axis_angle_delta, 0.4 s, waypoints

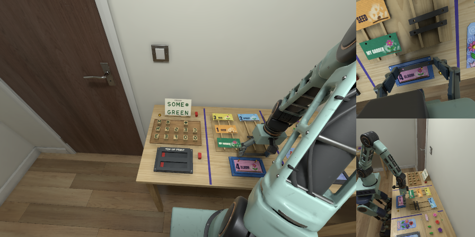R 368 -190 55, 0 0 -100, 2 -100 0, 109. Base. Camera -1 141 681, 67 5 -74, 7 -100 0

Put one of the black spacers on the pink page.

position: -2.0 2.3 -1.0; rotation: 0.53 0.62 -0.58 0.9; gripper: 10.4
base: 0.0 0.0 0.0
